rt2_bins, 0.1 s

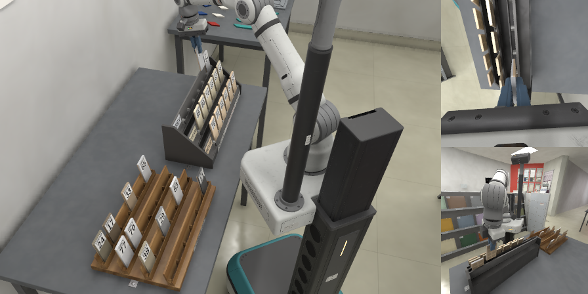R 665 168 265, -12 -17 -98, 58 78 -21, 6. Base. Camera -706 648 1113, 66 -28 -69, -38 -92 1

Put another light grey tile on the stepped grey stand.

0 128 127 119 128 128 128 254 128 128 128
